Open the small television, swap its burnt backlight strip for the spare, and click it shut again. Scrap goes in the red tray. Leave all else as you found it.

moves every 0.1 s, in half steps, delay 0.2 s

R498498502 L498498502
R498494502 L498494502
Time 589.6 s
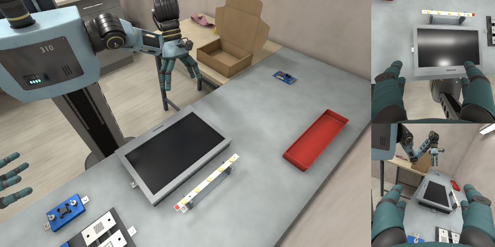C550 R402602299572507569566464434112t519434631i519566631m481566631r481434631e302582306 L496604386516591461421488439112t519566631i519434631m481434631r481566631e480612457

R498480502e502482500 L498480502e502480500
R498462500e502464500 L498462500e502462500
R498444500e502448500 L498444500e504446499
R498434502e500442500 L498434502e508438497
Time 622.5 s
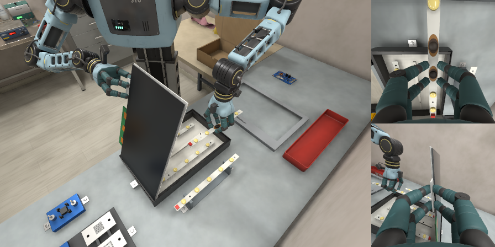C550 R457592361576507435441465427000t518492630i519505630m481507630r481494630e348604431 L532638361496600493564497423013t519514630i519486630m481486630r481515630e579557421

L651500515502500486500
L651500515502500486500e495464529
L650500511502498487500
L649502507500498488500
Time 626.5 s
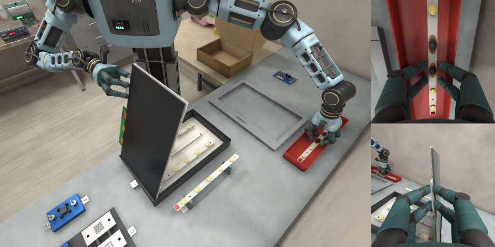C550 R457592361576507435441465427000t518492630i519505630m481507630r481495630e348604431 L631659360518598492562483424020t519518630i519482630m481482630r481518630e577569417

L470398501500500502500t500502500i500498500m500498500r500502500
L436406491501500504500t500502500
L401430478503500508500i500498500m500498500r500502500
L375458467504500510500
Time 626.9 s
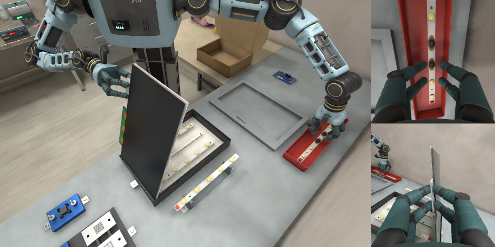C550 R457592361576507435441465427000t518492630i519505630m481507630r481495630e348604431 L629649361518598492562482424023t519520631i519480631m481480631r481519631e579561421

L361478461504500510500
L355490458504500510500
L353494458504500510500
L353494456504500511500
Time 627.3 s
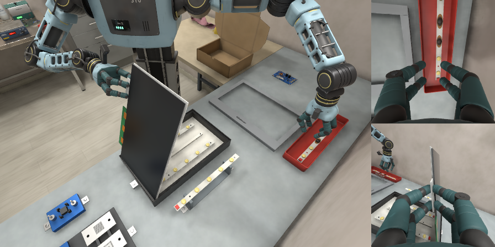C550 R457592361576507435441465427000t518492630i519505630m481507630r481495630e348604431 L612640356514599493563486424027t519521631i519478631m481479631r481521631e580553425

L353494456504498511500
L353494456504498511500
L353496456504500510500
L355496456504500510500
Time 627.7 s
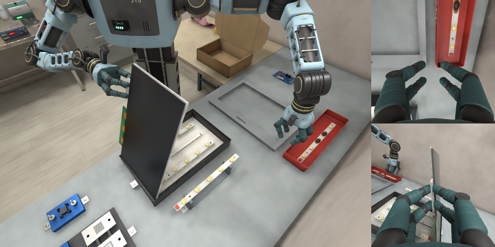C550 R457592361576507435441465427000t518492630i519505630m481507630r481495630e348604431 L588639349509599496564491423027t519521631i519478631m481479631r481521631e579556422

L356496453504500510500
L357498449504500510500e469570434
L361500445e459568428
L366504440501500506500e450564421
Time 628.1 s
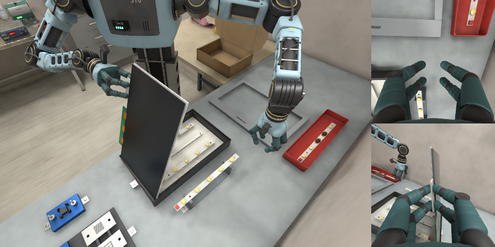C550 R457592361576507435441465427000t518492630i519505630m481507630r481495630e348604431 L565639342504600498564496424027t519521631i519478631m481479631r481521631e577565416

L376506440
Rt501521487i499483492m499469477r499529480 L393506441
L410508448
L432506459
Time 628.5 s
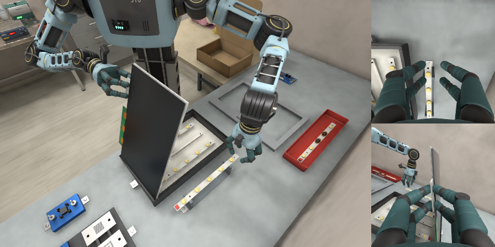C550 R457592361576507435441465427000t518492630i519505630m481507630r481495630e348604431 L543639332501600500565499424027t519521631i519478631m481479631r481521631e570576403

L450506470
L470502481
L484500491
hold
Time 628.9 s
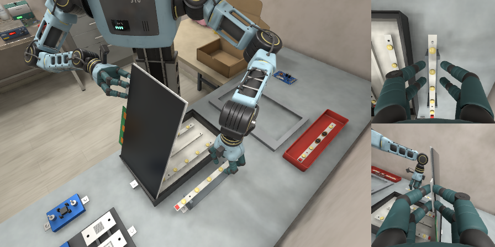C550 R457592361576507435441465427000t519493630i519505630m481507630r481495630e348604431 L531641325500600500565500424027t519521631i519478631m481478631r481521631e562582394

L496500501
hold
hold
hold
L498510500i500501500m500501500
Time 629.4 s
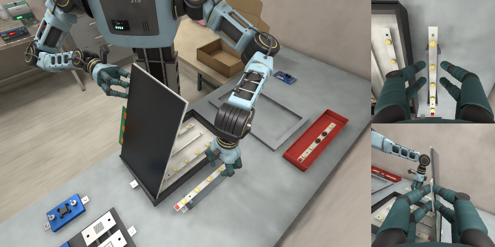C550 R457592361576507435441465427000t519493630i519505630m481507630r481495630e348604431 L529641323500600500565499424027t519521631i519478631m481478631r481521631e560583393

L498522502t500496499i500507498m500507498r500494498
L498532502500500502500t500499500i500501500m500501500r500499500
L498534502t500495499i500507498m500507498r500493498
L500528500t500501501i500498501m500498501r500501501
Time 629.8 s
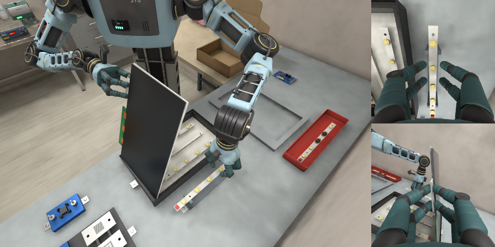C550 R457592361576507435441465427000t519493630i519505630m481507630r481495630e348604431 L528643323500600500565500424022t519519631i519481630m481481630r481519630e560583393

L500520500r500502501
L500512502
L498508502t500501500
hold
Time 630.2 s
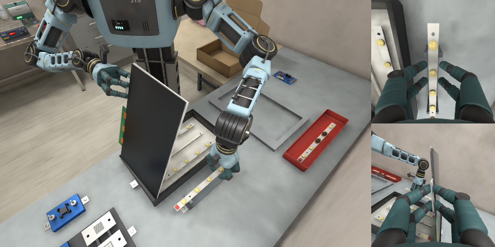C550 R457592361576507435441465427000t519493630i519505630m481507630r481495630e348604431 L528648323499600500565500424022t519520631i519481631m481481631r481519631e559585393

hold
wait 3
L500498502t500498499i500503499m500503499r500498499
Lt500495499i500508498m500508498r500493498
Lt500499500i500502500m500502500r500498500
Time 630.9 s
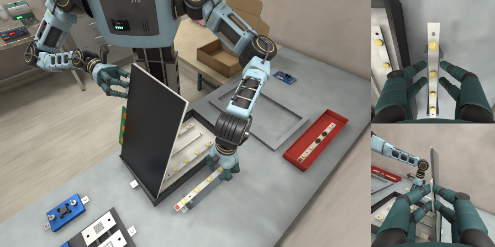C550 R457592361576507435441465427000t519493630i519505630m481507630r481495630e348604431 L528649323499600500565500424024t519520631i519480631m481480631r481520631e559585393

L500498502t500496499i500506498m500506498r500494498
Lt500493497i500510496m500510496r500489496
Lt500492497i500512495m500513495r500487495
hold
Lm500511496r500489496
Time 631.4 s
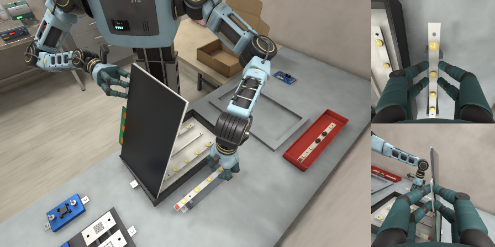C550 R457592361576507435441465427000t519493630i519505630m481507630r481495630e348604431 L529649323499600500565500424014t519515630i519486630m481485630r481515630e559585393

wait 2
L499484506
L498470513
L496462537
Rt500521487i500482491m500468476r500529479 L490464563
L472474584502500500500
